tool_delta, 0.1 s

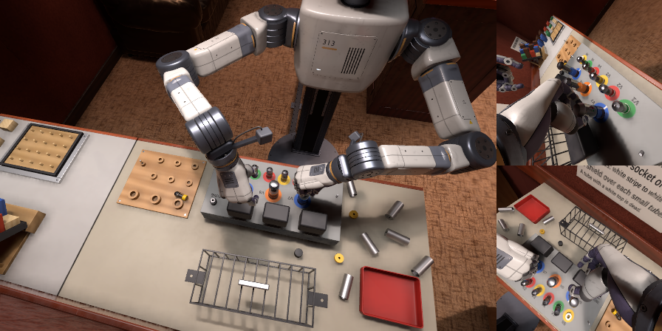R -10 602 264, 32 87 36, 4 37 -93, 26, tips 15 18 124, 15 76 126, 6 43 74, -10 40 66, -21 39 59. L 139 714 298, -4 98 -18, 95 -2 -30, 14, tips 14 -27 124, 15 -65 125, 7 -45 63, -10 -43 56, -22 -42 51. Base. Camera 854, -4 88 47, 100 4 0

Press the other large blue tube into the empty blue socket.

R500500500500500500484t500512500i500487500m500500500r500500500l500500500 L500500501500500500486t501491498i501509498m500500500r500500500l500500500 B500500500
